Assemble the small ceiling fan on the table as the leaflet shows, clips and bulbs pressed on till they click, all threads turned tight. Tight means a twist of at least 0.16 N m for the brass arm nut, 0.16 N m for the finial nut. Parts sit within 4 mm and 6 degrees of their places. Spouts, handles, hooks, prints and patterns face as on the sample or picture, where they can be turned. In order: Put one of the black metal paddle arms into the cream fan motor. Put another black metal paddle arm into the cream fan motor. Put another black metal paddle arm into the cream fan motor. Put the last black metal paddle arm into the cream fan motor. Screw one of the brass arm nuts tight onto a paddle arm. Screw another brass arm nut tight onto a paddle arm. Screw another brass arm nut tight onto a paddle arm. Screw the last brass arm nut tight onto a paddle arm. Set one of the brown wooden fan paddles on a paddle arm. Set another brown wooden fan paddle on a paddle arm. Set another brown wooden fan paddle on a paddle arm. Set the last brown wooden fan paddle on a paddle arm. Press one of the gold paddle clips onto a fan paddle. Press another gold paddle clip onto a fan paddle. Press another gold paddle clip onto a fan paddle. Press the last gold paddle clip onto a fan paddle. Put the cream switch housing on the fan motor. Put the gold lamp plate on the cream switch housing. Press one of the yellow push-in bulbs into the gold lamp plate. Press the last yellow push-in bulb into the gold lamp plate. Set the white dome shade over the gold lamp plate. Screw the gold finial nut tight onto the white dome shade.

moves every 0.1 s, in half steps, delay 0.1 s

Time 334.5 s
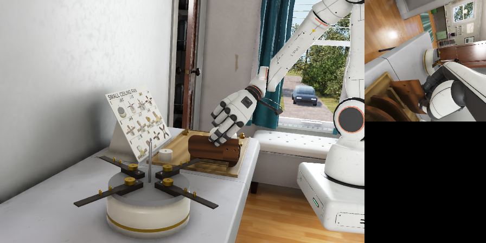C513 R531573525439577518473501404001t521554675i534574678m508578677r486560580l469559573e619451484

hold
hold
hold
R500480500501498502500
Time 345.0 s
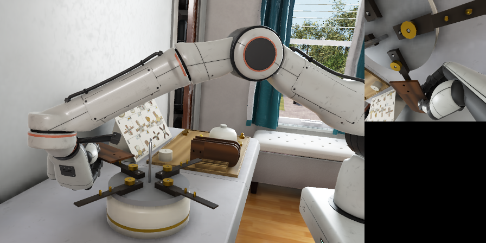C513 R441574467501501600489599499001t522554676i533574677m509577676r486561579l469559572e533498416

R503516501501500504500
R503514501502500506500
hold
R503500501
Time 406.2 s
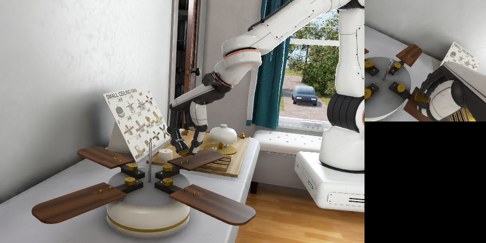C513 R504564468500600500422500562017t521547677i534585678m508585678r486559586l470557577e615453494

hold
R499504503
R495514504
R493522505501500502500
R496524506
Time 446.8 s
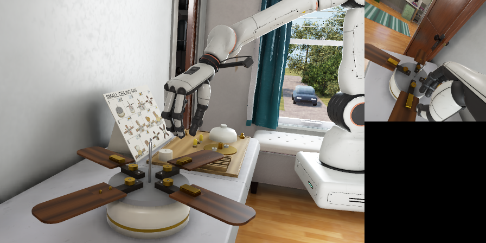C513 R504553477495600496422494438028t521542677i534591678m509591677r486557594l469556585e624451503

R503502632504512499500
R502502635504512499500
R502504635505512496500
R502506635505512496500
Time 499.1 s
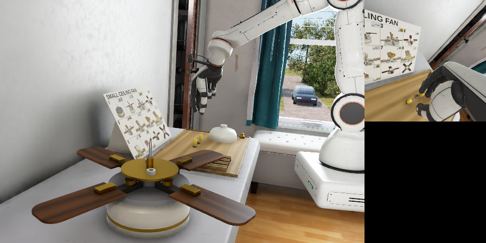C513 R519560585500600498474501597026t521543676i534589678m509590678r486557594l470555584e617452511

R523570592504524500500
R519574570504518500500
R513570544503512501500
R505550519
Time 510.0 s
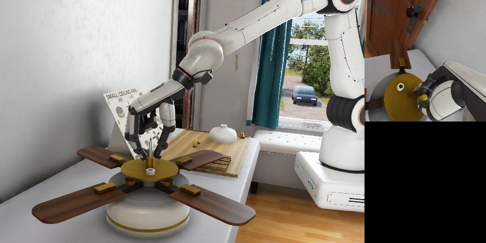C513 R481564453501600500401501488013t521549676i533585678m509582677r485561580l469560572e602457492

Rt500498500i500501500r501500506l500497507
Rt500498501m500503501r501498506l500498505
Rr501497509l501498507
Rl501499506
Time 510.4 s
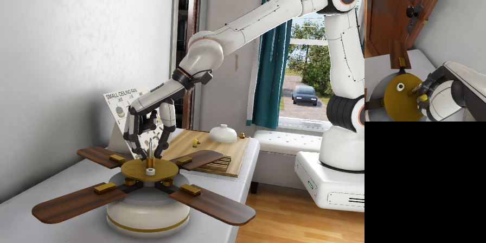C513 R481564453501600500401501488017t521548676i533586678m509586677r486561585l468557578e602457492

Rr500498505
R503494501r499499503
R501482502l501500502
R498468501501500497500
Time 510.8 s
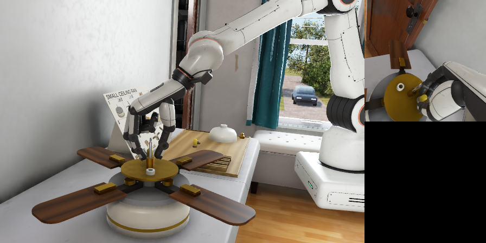C513 R481563453501600500401501488018t521547677i533586678m509586678r486557592l469556583e602457493

R494464500503500481500
R489468500505500464500
R491478499504500462500
R496486500502500471500
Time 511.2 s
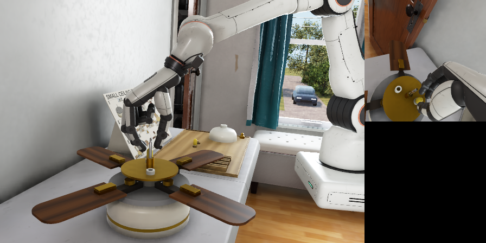C513 R480557453514599502402514489018t521547677i533586678m509586678r486557594l470556585e597459491

R498490501500500485500
hold
R503498501
hold
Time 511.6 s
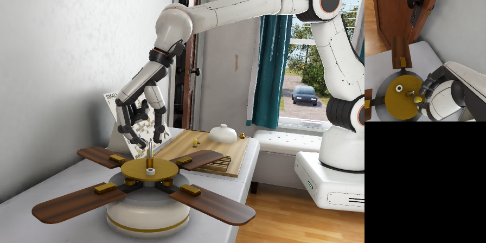C513 R480555452527596503404528489018t521547677i533586678m509586678r486557594l470556585e590463490

Rt501504500i500499501m500497500
Rt501506500i500496501m500495500
Rm500495500
Rt500505500i500493500m500495500
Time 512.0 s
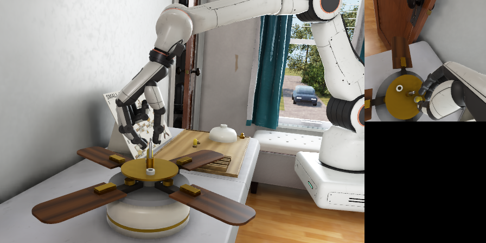C513 R480555452527596503404527489011t521551677i533584679m509583678r486557594l470556585e590463490

Rt500505500i500493500m500495500
Rt500505500i500493500m500495500
Rt500505500i500494499m500495500
Rt500504499m500498499
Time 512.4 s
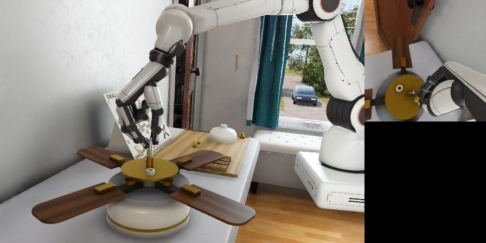C513 R480555452527596503404527489000t522557677i534576679m509577678r486557594l470556585e590463490

R503500501t501516494i498491496m500492496r500501497l500500497
Rt503530487i496485494m499486493r500500496l501500496
Rt504533485i496483493m499485492r500500496l501501496
Rt503524490i497487495m499490495r500500496l501501496
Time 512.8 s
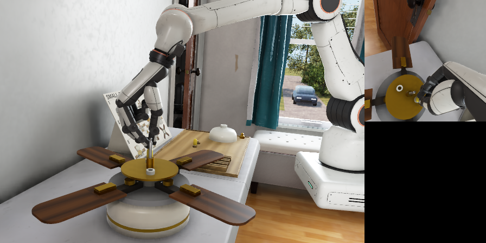C513 R480555452527596503404527489000t521562675i533573678m509572676r486557591l470556582e590463490

R501498504t502516494i498492497m499494497r500500496l501501497
R501500504t501508496i498496498m499498499r500501496l501501497
Rt500500499i499500500m500502501r500501496l500501497
Rt500498500i500501500m500503501r500501496l500501497
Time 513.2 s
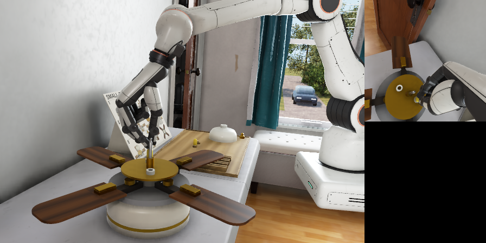C513 R480555452527596503404527489000t521561675i534573678m508573677r486558586l470558578e590463490

R503498501m500502501l500501497
R503498501501498502500i500499500r499502499l500500499
Rr499501501l501499501
R503498501500500500500t501507498i499496499m500497499r500500502l501499503
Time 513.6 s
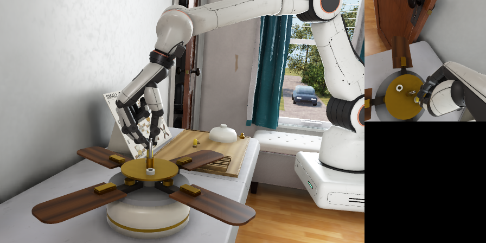C513 R480556452527596504404527488000t521559676i534574678m508575678r486559583l469558575e590463490

R503500501t502522491i497489495m500490495r500500502
R501506504t503527488i497487494m499487493r500501497l500501498
R501512504t502518492i498491496m499492495
R503518501t501509496i499496498m500496498l500501497
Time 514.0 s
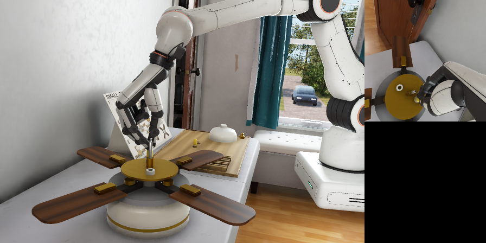C513 R480557453527596504404527489000t521563674i535572677m507573677r486559583l469558576e590463490

R503520501t500501499i499500500m501500500r500501496l500501497
R503522501t501504499i499498500m501499500l500501497
R503528501t503519493i497490497m500491496r500501500l501500500
R505534502t505533485i495483493m499484492
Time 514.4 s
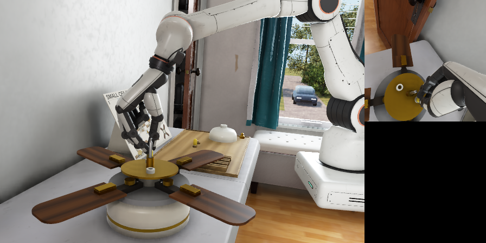C513 R479559453526596503404527489000t520561674i534572678m508574677r486560579l469560572e589463489

R505540502t505536483i495483492m499484491r499501501
hold
R505540502i494486493r500501499l500500499
Rt506535484m499485491
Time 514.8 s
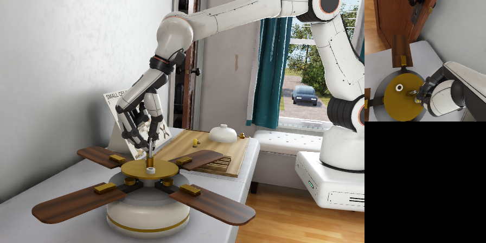C513 R479559453526597503404526488000t520563674i535568676m508572676r485561581l469559573e589464489

Rr500501499
R505538502t507534484
R503522503t506522491i498493496m504492495r500499502l501499502
R503502503t504499499i500506500m505506500r500497508l501499505
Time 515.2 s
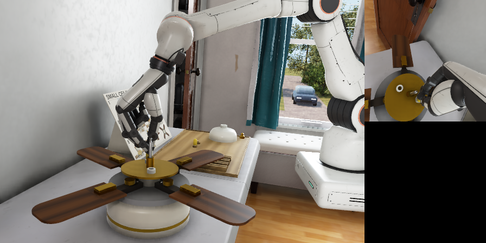C513 R479559452526597503404526489000t518565674i533570677m503570675r486561580l469559572e589464489

R501476504t503483503i501513502m505515502r500498508l502496508
R500452506t501481503i501513501m502514502r500498505l501497509
R504448520500506500500i501510500r500500503
R511462539500512500500i500505500r500500503l500501504
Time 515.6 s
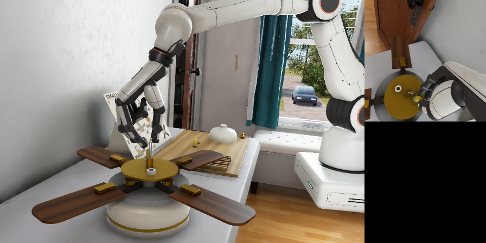C513 R479553453527596504404527489014t521550676i534583678m509585678r486558588l470555582e590463490

R520480572501522497500r500500503l500500502
R526486604503532497500r500500503
R531490621503538497500r500499502
R534492629503540497500r500499502l501500500
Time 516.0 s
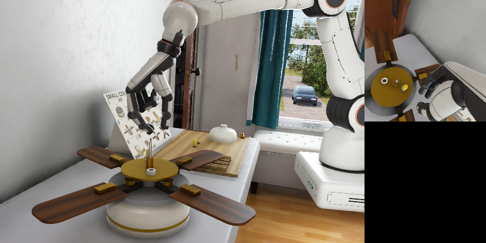C513 R484549470528596499404528508020t521546676i534587678m509587678r486558592l469555585e596459495

R534496631503540497500
R534498629505540496500r500499501
R534500631507542495500
R534502631507542497500
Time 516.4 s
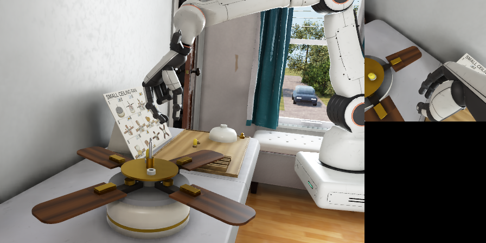C513 R491548497529595491412530537020t521546676i534587678m509587678r486557593l470555585e604455501

R535502632506542498500
R537504632506542498500
R536506630507542497500
R534506631508542499500
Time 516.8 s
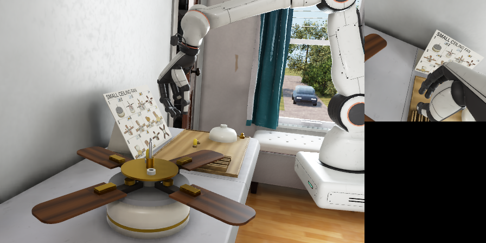C513 R498549525526595484429530564020t521546676i534587678m509587678r486557594l470555585e609454506

R534506629508540499500
R535508628508542499500
R535508628508542499500
R535510626508542499500
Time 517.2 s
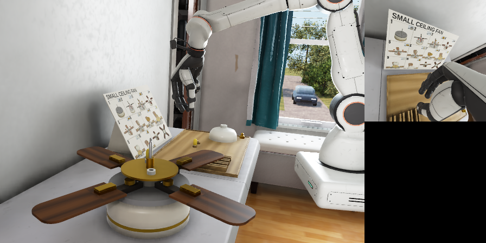C513 R506551553520596480453527584020t521546676i534587678m509587678r486557594l470555585e609454511

R535510626508542499500
R536512630511542500500
R535512626511540500500
R534514624511540500500
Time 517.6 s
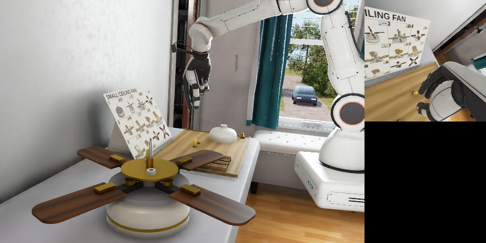C513 R513553580513597479481523595020t521546676i534587678m509587678r486557594l470555585e606456517

R535516626511542500500
R536518623511542500500
R537520625511542500500
R534522624513542499500
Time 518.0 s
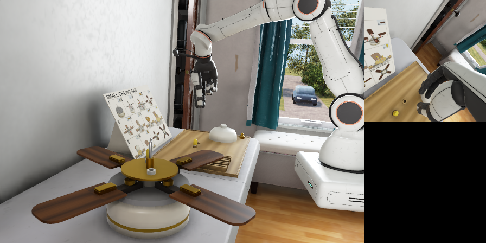C513 R520557607507598482511517598020t521546676i534587678m509587678r486557594l470555585e600460527

R534524624513542501500
R533526622513540501500
R534530620514538499500
R532536620514540499500
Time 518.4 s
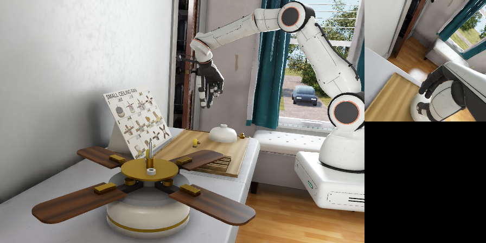C513 R528562634501599488541510591020t521546676i534587678m509587678r486557594l470555585e593469540

R531542617515540500500
R531550610513538501500
R524556589511530500500
R518558566511522500500
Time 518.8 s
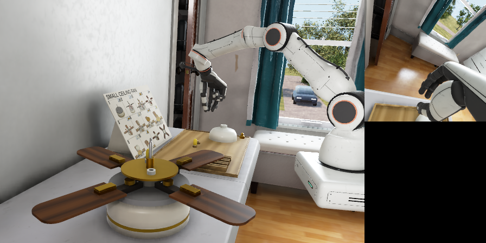C513 R534572659499600496565504576020t521546676i534587678m509587678r486557594l470555585e586485555

R510546537508512499500
R506532515504504500500
R501514502
R501504497
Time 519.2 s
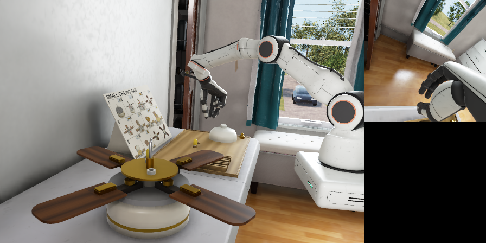C513 R536581666499600499570501571020t521546676i534587678m509587678r486557594l470555585e583496562

hold
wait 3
R501496497
R500496496
hold
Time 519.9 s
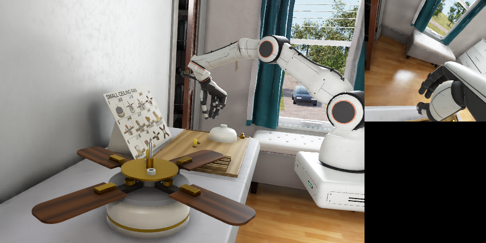C513 R536581666499600500570501571020t521546676i534587678m509587678r486557594l470555585e583495562

hold
hold
B501503500
B502510500
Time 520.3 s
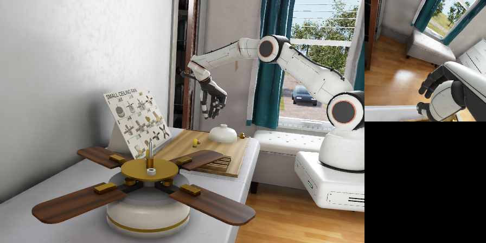C513 R536581666499600500570501571020t521546676i534587678m509587678r486557594l470555585e583495562

B504521500
B506533500
B508542500
B509550500
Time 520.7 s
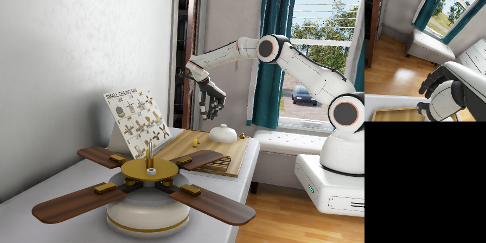C513 R533581656499600500570501571020t521546676i534587678m509587678r486557594l470555585e581495554

B510557500
B511562500
B512564500
B513564500
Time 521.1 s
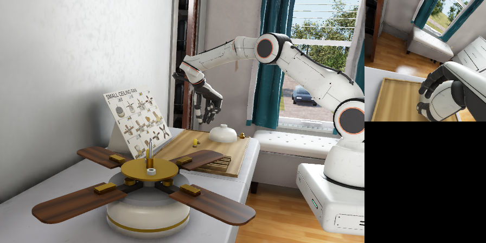C513 R526581631499600500570501571020t521546676i534587678m509587678r486557594l470555585e574495530

B512563500
B511561500
B510557500
B510550500
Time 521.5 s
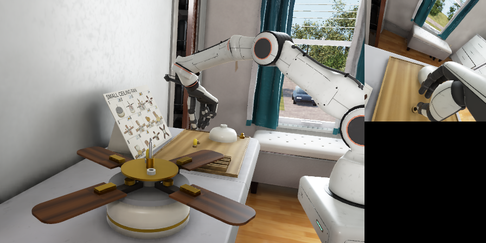C513 R518581604499600500570500571020t521546676i534587678m509587678r486557594l470555585e566495504

B508542500
B506532500
B504521500
B502510500
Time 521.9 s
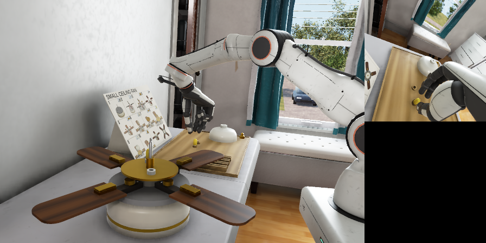C513 R514581588499600500570500571020t521546676i534587678m509587678r486557594l470555585e561495485

hold
hold
hold
hold
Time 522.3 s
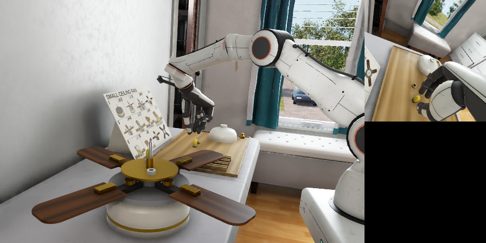C513 R513581587499600500570501571020t521546676i534587678m509587678r486557594l470555585e560495483

R509512505t500499500i500501500m500501500
R518530512501502497500
R518548512
R512554508500500500500
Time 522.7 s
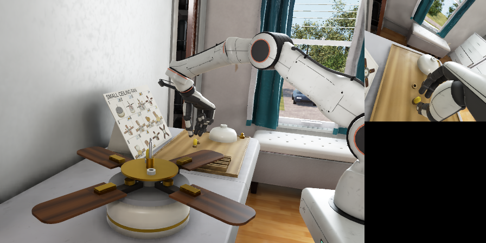C513 R515586589501600500571500571022t521545676i534588678m509588678r486557594l470555584e560497484

R508544503
R504528499
hold
R501502497
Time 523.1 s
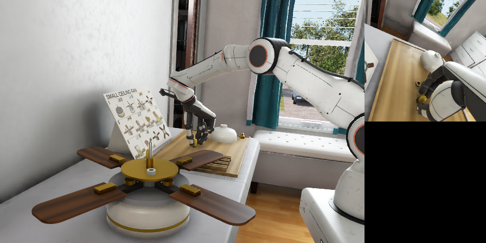C513 R516595590500600500571500571022t521545676i534588678m509588678r486557594l470555584e560501486

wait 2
R501496497
hold
Rt500505500i500494500m500495500
hold
Ri500494500m500495500
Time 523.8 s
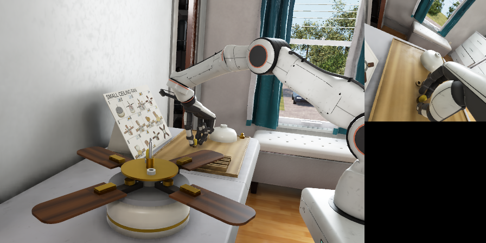C513 R516595590500600500571500571020t521546676i534587678m509587678r486557594l470555584e560501486

Rt500504500i500497500m500495500
Rt500502499i499498499m500498499
Rt501506498i499496498m500497498r500501497l500501498
Rt501504499i499496499m500499499r500500496l501500496
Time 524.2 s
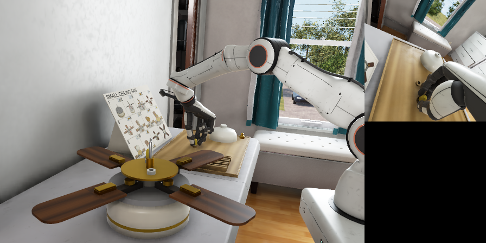C513 R516595590500600500571500571009t521550677i534581678m509581678r486557594l470555584e560501486

Rt501503500i500497500r500500496
Rr500500496l501501496
Rt501503499i499496499r500501496l500501497
R502492499t501504499m500499500l500501497
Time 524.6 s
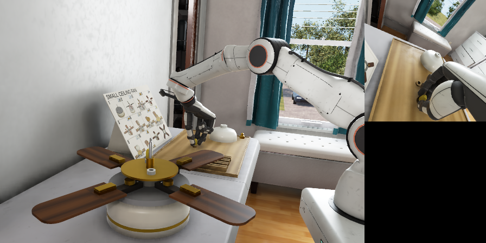C513 R516595590500600500571500571008t521551676i534580679m509580677r486557589l470556580e560501486

R502482499r499501497l500501498
R501466497
R501450497t501505499i499495499m500499500r499502498l500501499
R502446499t501506498i499495498m500498499r500502498l500501498
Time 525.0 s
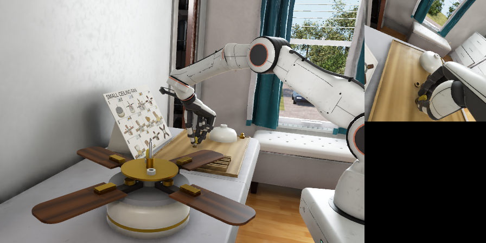C513 R516591590500600500571500571007t521551676i534580679m509580677r486558585l470557577e560499485

R502454499t501507498r500501497l500501497
R502472499t501506498r500501497
R501486497
hold
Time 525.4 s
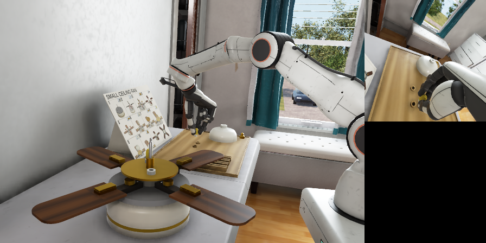C513 R516582590500600500571500571006t520552676i534580678m509579677r486559582l469559574e561497484

hold
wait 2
R502498499t502506499r500501499l500500499
hold
R502498499
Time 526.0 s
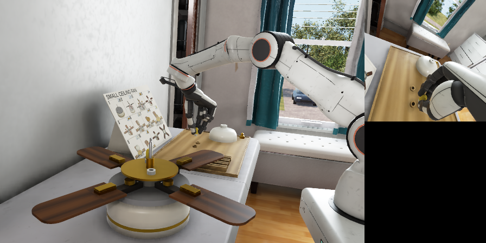C513 R516582590500600500571500571007t520552676i534580678m509579677r486560581l469559574e561497484

R502498499
hold
hold
R498498479
R492498454
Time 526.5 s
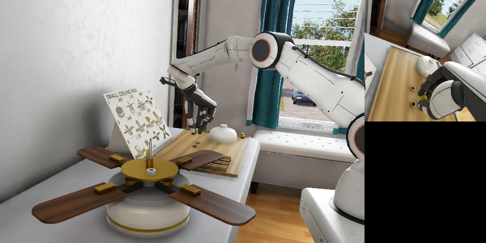C513 R516582590500600500571500571007t521552676i534580678m509579677r486561581l469559573e561497484

R485494418501504502500
R483486391499506503500
R483476376499508503500
R483468369497510503500t502507498m500498499
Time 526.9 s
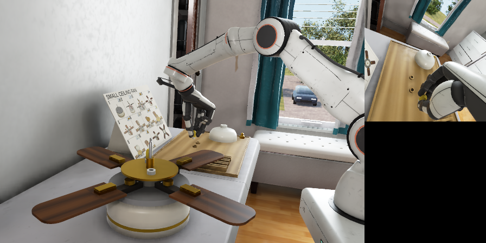C513 R513582574499600500572501569007t521552676i534580678m509579677r486561581l469559573e562486476

R485460368495510504500r500500499
R487454370495512504500l501501499
R488450371495512504500t502507498i499495498r499501499
R489450373494512502500
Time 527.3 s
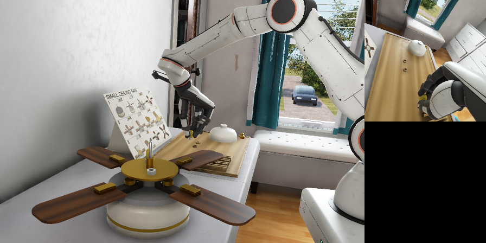C513 R509574547495600500577504564006t521552676i534580678m509579677r486560580l469559573e565472461

R489448373494514502500
R488446376494514502500t502508498i499494499m500497499
R488444376494514502500
R488446376494516500500t502509497i499493498
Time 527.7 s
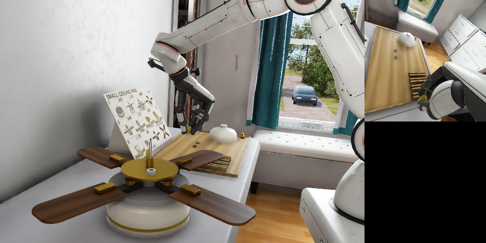C513 R506563520492600500583507556006t521552676i534580678m509579677r485561580l469560572e571463448

R487446374494516500500t502507498i499494498
R485448375494516500500t501505498i499496498m500498499
R481450374494518500500t501504499m500499500r500499501l501499501
R477454376495518498500i499497499r500499502l501499502
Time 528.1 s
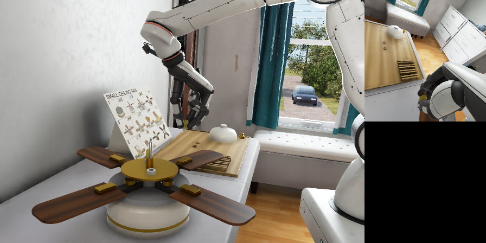C513 R503552493490600499588509546006t521552676i534580678m509579677r485561580l469560572e575459438

R474458375494520496500t502506499i499496499
R471464372494522496500t502509498i499494499m499497499
R465474372496522495500t502508498r500501499l500500499
R458486372498522494500t501506498i499495498m500498499
